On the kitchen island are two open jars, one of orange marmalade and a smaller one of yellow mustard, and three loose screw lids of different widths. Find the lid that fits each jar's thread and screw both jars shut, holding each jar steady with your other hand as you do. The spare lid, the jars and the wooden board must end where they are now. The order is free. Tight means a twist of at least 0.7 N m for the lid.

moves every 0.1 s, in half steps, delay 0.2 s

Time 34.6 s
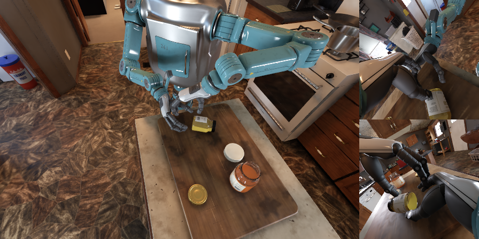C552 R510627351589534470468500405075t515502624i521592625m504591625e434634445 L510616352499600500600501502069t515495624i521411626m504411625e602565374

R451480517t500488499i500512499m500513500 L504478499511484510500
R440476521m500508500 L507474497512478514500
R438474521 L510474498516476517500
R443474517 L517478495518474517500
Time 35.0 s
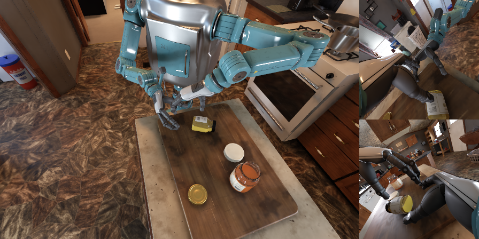C552 R502624354589534470468500405096t515490623i521605624m504605625e429633447 L511612351494600505599506512088t515505624i521402626m504402625e604566376

R458480512e456484509 L523484494518472517500
R472484508 L528490492518472517500
R485492504 L534496491516472517500
L538502492516472517500
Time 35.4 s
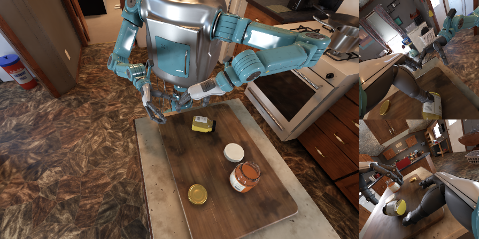C552 R491619357589534470468500405096t515488623i521606624m504606625e418631450 L514607351479597515593515533088t515505624i521401626m504402625e610569382

L542504492518474517500
L542506490518474517500
L542506490516472517500
L542506490518472517500
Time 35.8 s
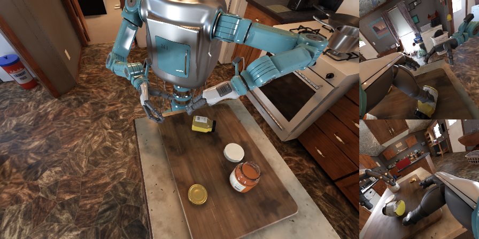C552 R490618357589534470468500405096t515488623i521606624m504606625e416630450 L522607349463590521582521553088t515505624i521401626m504402625e617575391

L542506490518472517500e521526548
L542508490518472517500e519532549
L542508492516474517500e517528549
L541506494516474517500
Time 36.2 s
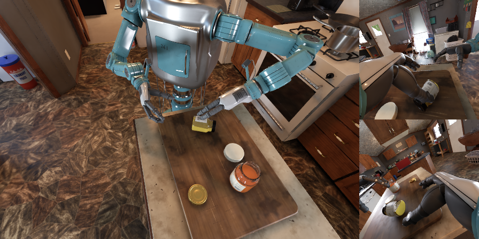C552 R490618357589534470468500405096t515488623i521606624m504606625e416630450 L529608347449583523568522570088t515505624i521401626m504402625e623580402

L539510494518472517500
L535512493518472517500
L531516495518472517500
L525520496516474517500
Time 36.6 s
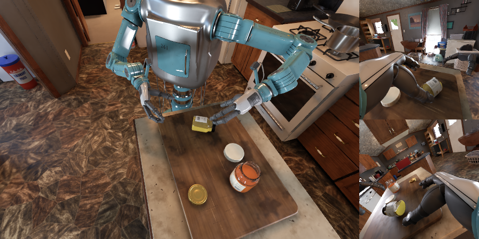C552 R490618357589534470468500405096t515488623i521606624m504606625e416630450 L538610346434573520549520585088t515505624i521401626m504402625e626585412

L516524499514476514500
L510524500512480512500
L506520501509486507500
L502514500507490505500
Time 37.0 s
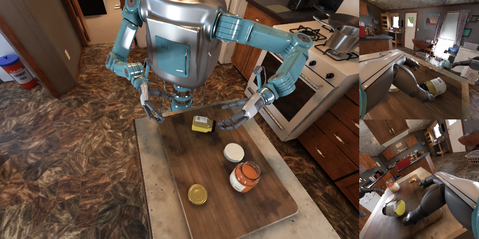C552 R490618357589534470468500405096t515488623i521606624m504606625e416630450 L543613345422561514529514595088t515505624i521401626m504402625e627587420

L500508500
hold
hold
hold
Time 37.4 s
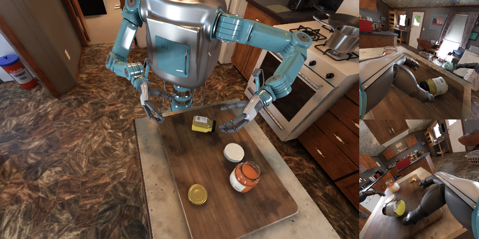C552 R490618357589534470468500405096t515488623i521606624m504606625e416630450 L543616344419557511521510597088t515505624i521401626m504402625e628587422

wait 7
L488512502t500496500i500503500m500504500
L473526504i500504500
L461538504t500499500i500499500m499500500
L457542505500498500500t500493501i500503500m500502500
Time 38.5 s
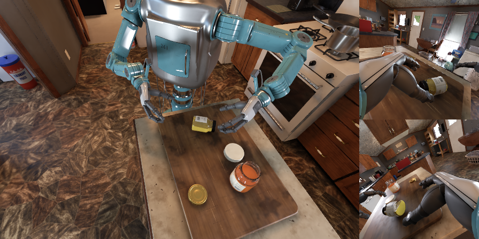C552 R490618357589534470468500405096t515488623i521606624m504606625e416630450 L541618345419557511521510597084t515503624i521404626m504404625e628587422

L459540506t500499500i500501500m500501500
L465534505t500496500i500501500
L471526504t500502500i500500499
L477520503t500502500
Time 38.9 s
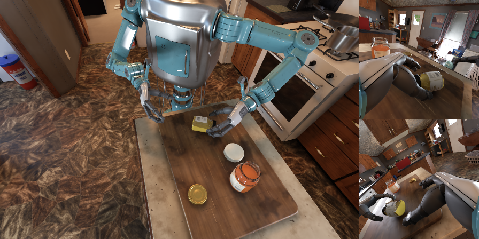C552 R490618357589534470468500405096t515488623i521606624m504606625e416630450 L533627346419557511520510597078t515499625i521406626m504406625e627583414

L488510502
hold
hold
L500500500
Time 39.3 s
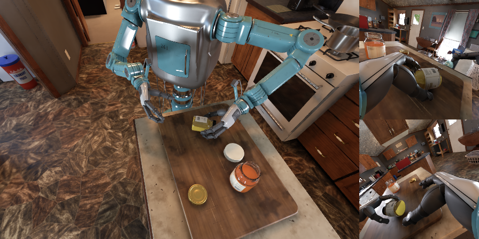C552 R490618357589534470468500405096t515488623i521606624m504606625e416630450 L529630346419557511520510597079t515500625i521406625m504406625e625579406

hold
hold
hold
hold
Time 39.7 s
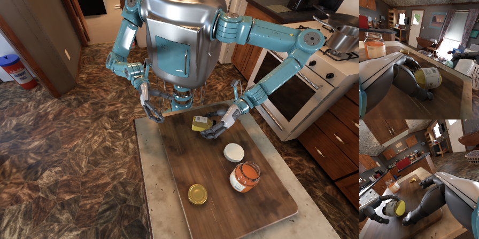C552 R490618357589534470468500405096t515488623i521606624m504606625e416630450 L529630346419557511520510597079t515500625i521406625m504406625e625578406

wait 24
Lt500497500i500506501m500504500
Lt500492500i500511501m500509500
Lt500489500i500513500m500512500
Lt500490500i500510500m500512500
Lt500490500i500511500m500512500
Lt500501500i500501500m500504500
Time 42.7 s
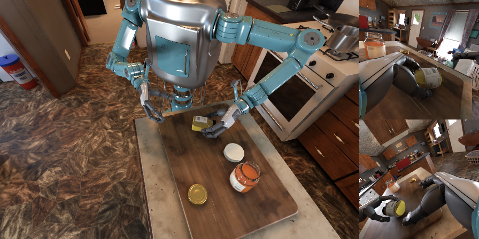C552 R490618357589534470468500405096t515488623i521606624m504606625e416630450 L529630346419557511520510597060t515492625i521418626m504416625e625578406

Lt501486499i500509499m500502499
Lt502471495i499517496m500505498
L500498498498500500500t503463492i499523495m500508497
Re500502500 L502496498494504497500m500509497e504524515
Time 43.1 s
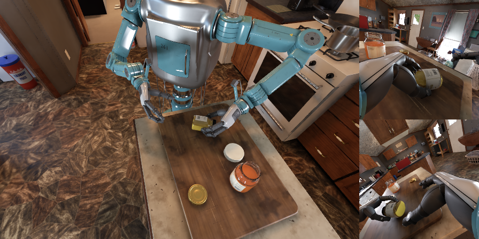C552 R490618357589534470468500405096t515488623i521606624m504606625e416630450 L529630346419557511520510597054t515490625i521421626m504421625e625578406

L500490500488510496500t503463491i500527494m501513497
L498484500483516493500
L498480500479520491500t504463490
L498478500475522490500e499518506
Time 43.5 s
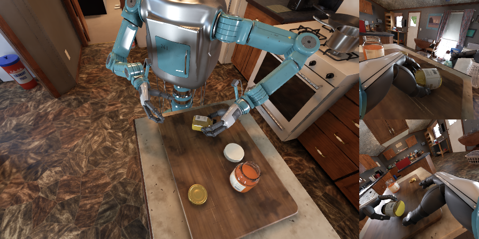C552 R490618357589534470468500405096t515488623i521606624m504606625e416630450 L529629346420559511524514596052t514488624i521421625m504422625e625583409

L498476502473524490500e498504498
L498476500473524490500e499498494
L496478499473524490500e498496490
L494480501473524490500e498492488
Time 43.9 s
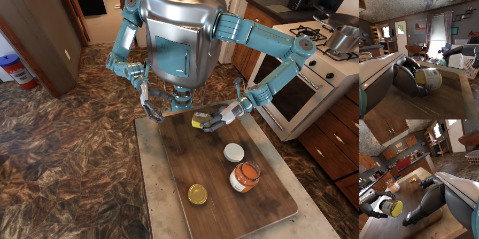C552 R490618357589534470468500405096t515488623i521606624m504606625e416630450 L529625346428568512543530585051t514488624i522421625m505422625e625587410

L493482503473524490500e496490485
L493484503474524488500e496498487
L491484503474524488500t506462490e495492483
L488486502473524490500e493488479
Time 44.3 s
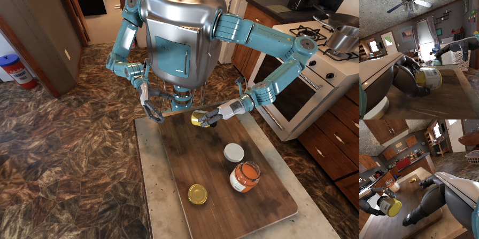C552 R490618357589534470468500405096t515488623i521606624m504606625e416630450 L528621347436576510559541569051t514488624i522421625m505422625e624586407

L485488504473524490500e493488479
L485492504473524490500e493486479
L485492504473524490500e492482476
L483494505473524490500
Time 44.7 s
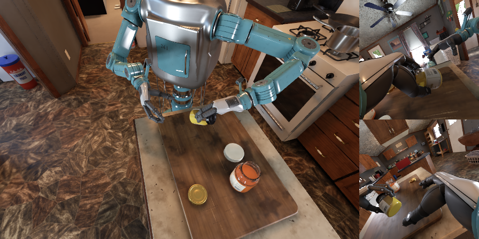C552 R490618357589534470468500405096t515488623i521606624m504606625e416630450 L525619347444583505574547548051t516488624i522421625m505422625e623584403

L481496507474524488500
L479496507474524488500
L479496507473524490500
L479496507473524490500
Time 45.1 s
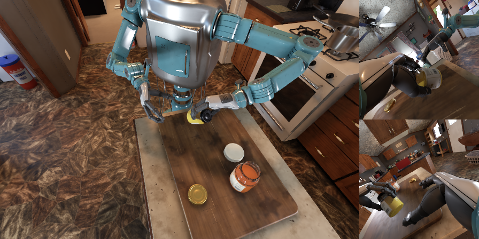C552 R490618357589534470468500405096t515488623i521606624m504606625e416630450 L522618348452587497585548523051t516488624i522421625m505422625e621581398

L479498507473524490500
L479498507473524490500
L481498507474522488500
L481498507474522488500
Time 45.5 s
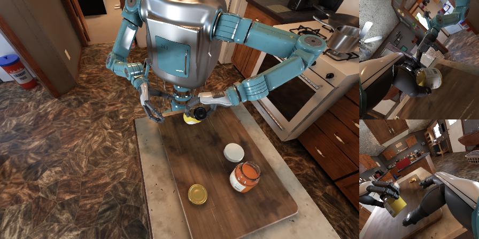C552 R490618357589534470468500405096t515488623i521606624m504606625e416630450 L517618349457590487590543498051t517488624i522421625m505423625e618577392

L481498507473524490500
L483500507473524490500
L485504506474524488500t502462490i498527493
L487506504474524488500
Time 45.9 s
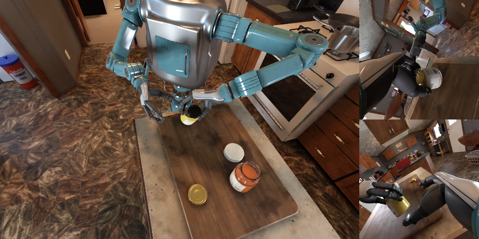C552 R490618357589534470468500405096t515488623i521606624m504606625e416630450 L513618350462589476591532474051t517488624i522421625m505423625e615574387

L489508504473524490500
L493510505473524490500
L495512505475524490500
L495512503477520490500
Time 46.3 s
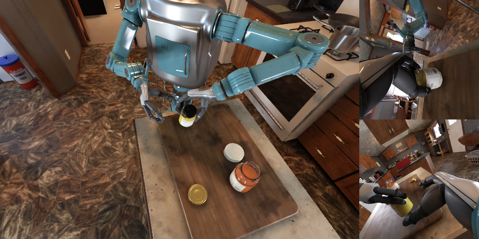C552 R490618357589534470468500405096t515488623i521606624m504606625e416630450 L510620350464586465586517453051t517488624i521421625m504423625e612571383

L498512502481516491500
L500512502487512494500
L502510502492508497500t501462490
L502510500
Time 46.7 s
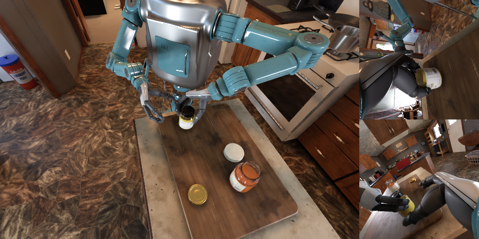C552 R490618357589534470468500405096t515488623i521606624m504606625e416630450 L510622351464583457580503440051t517488624i521421625m504423625e610570381

L500510500
L500506500
hold
hold
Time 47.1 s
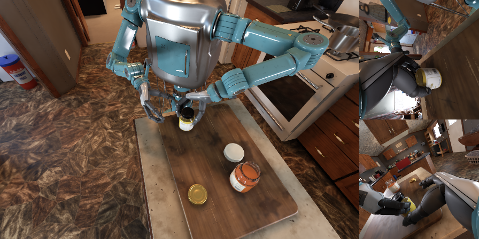C552 R490618357589534470468500405096t515488623i521606624m504606625e416630450 L510625351464582456578500437051t516488624i521421625m504422625e609570381

hold
hold
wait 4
Lt501462490
hold
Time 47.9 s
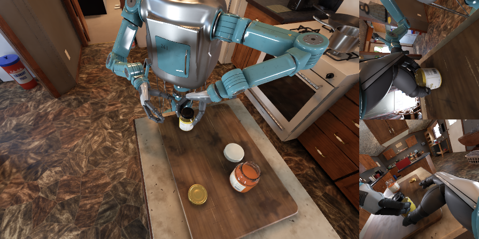C552 R490618357589534470468500405096t515488623i521606624m504606625e416630450 L510625351464582456578500437051t516488624i521421625m504422625e609570381

hold
hold
hold
hold
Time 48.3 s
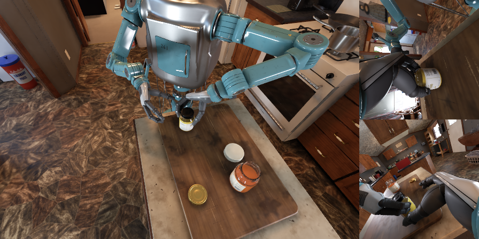C552 R490618357589534470468500405096t515488623i521606624m504606625e416630450 L510625351464582456578500437051t515488624i521421625m504422625e609570381

hold
hold
hold
hold
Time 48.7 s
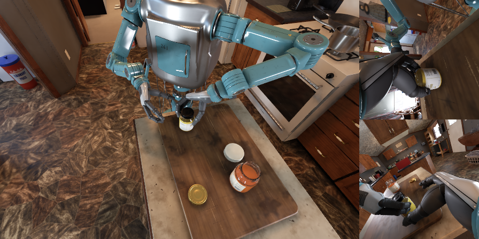C552 R490618357589534470468500405096t515488623i521606624m504606625e416630450 L510625351464582456578500437051t515488624i521421625m504422625e609570381

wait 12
Rt500506501i500499500m500498500 L500502500t503468493i499523495m500510498
Rt500510501i500493501m500493500 Lt501486499i499510499m500504499
Rt500507501i500494501m500499500 Lt500501500i500499500m501500500
Rt500515502i500490502m500495500 Lt500501500m500499500
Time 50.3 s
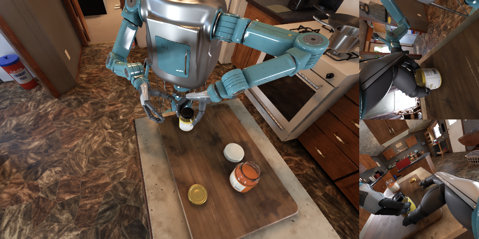C552 R490618357589534470468500405096t515489623i521605624m504606625e416630450 L510625351464582456578500437051t515488624i521421625m504422625e609570381

Rt500502500i500496500m500496500 Lt500501500i500498500m500498500
Ri500497500m500495500 Lt500501500i500498500m500498500
Rt500501500m500498500 Lt500503500i500496500m500496500
Rt500498500m500497500 Lt501508500i500491500m500491500
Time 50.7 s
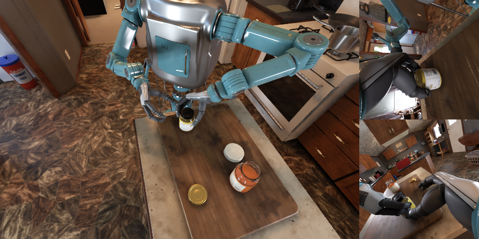C552 R490618357589534470468500405082t515502625i521596626m504601625e416630450 L510625351464582456578500437056t514491624i521419625m504421625e609570381

Li500491500m500490500
Lt501504500
L500498500i500498500
L500496500502496498500
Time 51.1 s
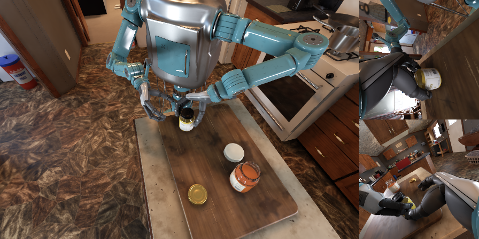C552 R490618357589534470468500405081t515500625i521595626m504596625e416630450 L510626351464582456578500437071t515498624i521411626m504412625e609570381

L498494500507492497500t500499500
L498492500513486494500
L498488498519480493500
L496484497522476491500
